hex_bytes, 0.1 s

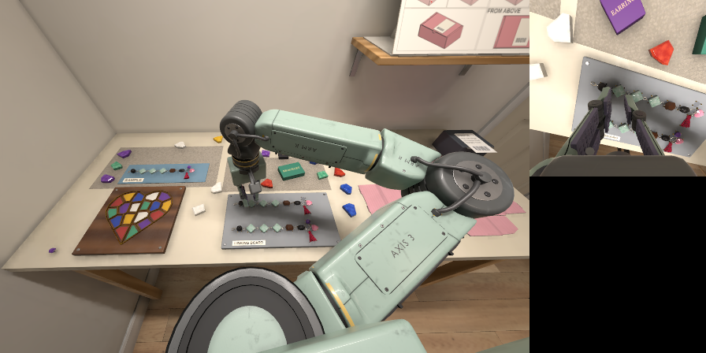R -43 447 317, 0 100 0, 95 0 31, 21. Base. Head -11 49. Camera 1290, 0 75 66, 100 0 0

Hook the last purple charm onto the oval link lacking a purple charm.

87C6D28017F0806769D42800800800800800
